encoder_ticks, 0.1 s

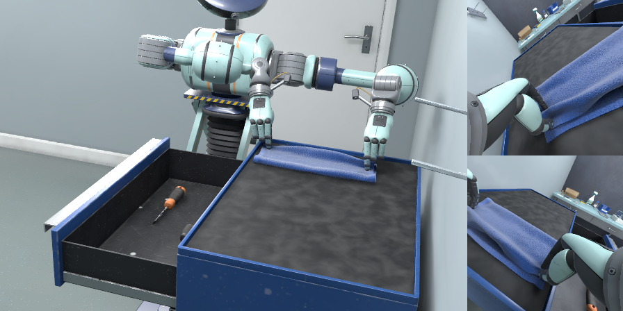R joints 105 -11 -92 93 -116 79 -75, 436 248 181, -2 20 -98, 99 13 1, 0, tips 16 39 123, 16 55 124, 7 44 67, -10 40 59. L joints 112 96 -99 107 84 -67 11, 462 531 181, 0 1 -100, -100 1 0, 10, tips 15 -29 124, 15 -65 125, 6 -43 70, -10 -40 62. Torso joints 322. Camera 1979 574 779, -89 -25 -38, -29 96 6
3240,1924,996,3102,732,2950,1191,0,16,39,123,16,55,124,7,44,67,-10,40,59,3326,3140,924,3263,3004,1290,2175,10,15,-29,124,15,-65,125,6,-43,70,-10,-40,62,322

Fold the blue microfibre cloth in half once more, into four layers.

3243,1924,999,3101,736,2951,1189,0,16,47,121,18,46,121,7,44,64,-10,41,57,3325,3140,924,3262,3004,1292,2174,11,15,-29,124,15,-66,125,6,-43,72,-10,-41,64,322
